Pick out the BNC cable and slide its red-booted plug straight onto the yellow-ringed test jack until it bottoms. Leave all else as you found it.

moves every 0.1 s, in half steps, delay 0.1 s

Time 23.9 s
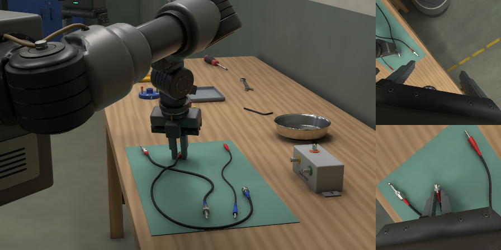C517 R493629597507595531597500478009e506536523 L437568619500600500422500563110e377493599

hold
hold
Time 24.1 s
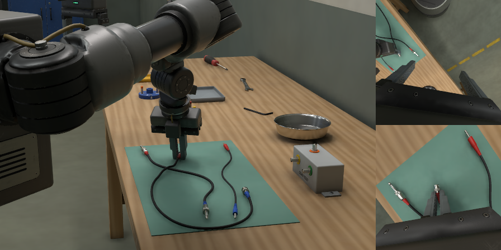C517 R493629597507595531597500478008e506536523 L437568620500600500422500563110e377493599

R507496497500502500500
R518482490500506500500
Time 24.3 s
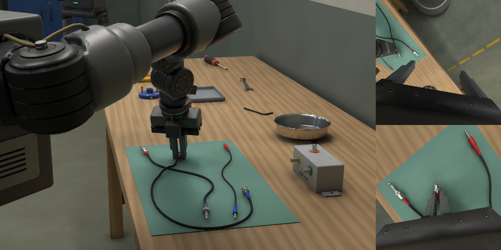C517 R493629597507595530597500477008e506536523 L437568620500600500422500563110e377493599

R534474479500518500500
R554478465500536500500
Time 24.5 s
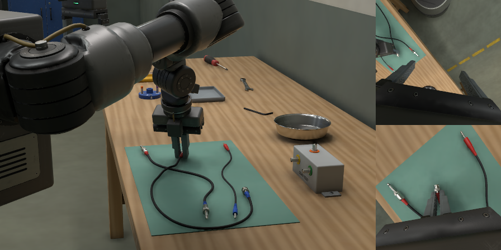C517 R495627596508595530597500475008e507535522 L437568620500600500422500563110e377493599

R568488455500548500500e529490476
R577494451500554500500e530492474
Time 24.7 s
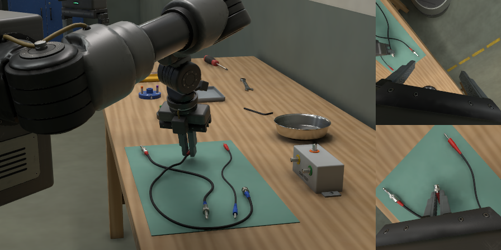C517 R502625591513595529591500458008e511533518 L437568620500600500422500563110e377493599

R575496450500554500500
R575498450500554500500
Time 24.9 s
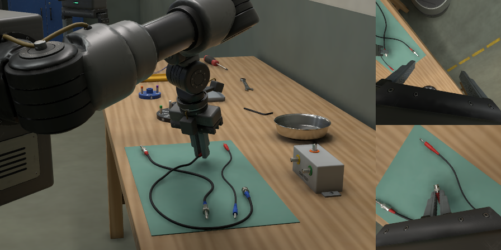C517 R510625586518595526582500442008e514533516 L437568620500600500422500563110e377493599

R573496451498554499500
R575494450498556499500
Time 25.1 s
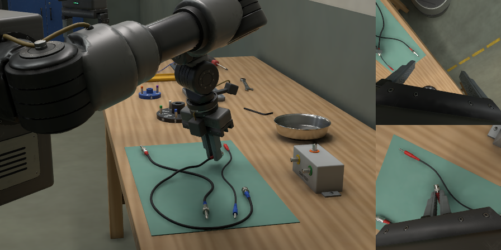C517 R515625583521595523573501432008e516533514 L437568620500600500422500563110e377493599

R573490451501556498500
R574488449501554498500
